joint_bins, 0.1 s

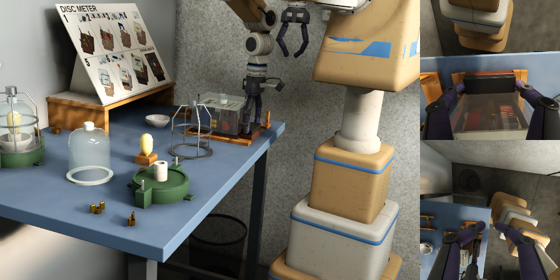R joints 125 24 -108 127 -69 23 -3, 303 -177 230, 0 0 -100, -96 -27 0, 15, tips 0 -16 146, 0 15 147. L joints 95 1 -119 107 -61 -4 115, 292 91 42, 0 1 -100, -19 98 1, 92, tips 0 54 146, 0 -54 147. Torso joints 565. Base. Camera -299 1265 413, 50 -81 -31, -84 -54 5

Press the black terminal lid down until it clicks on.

128 128 128 128 128 128 128 30 128 128 128 128 128 128 128 128 128 128 128 128 128 156 128 128 128 128 128 128 128 128 128 128
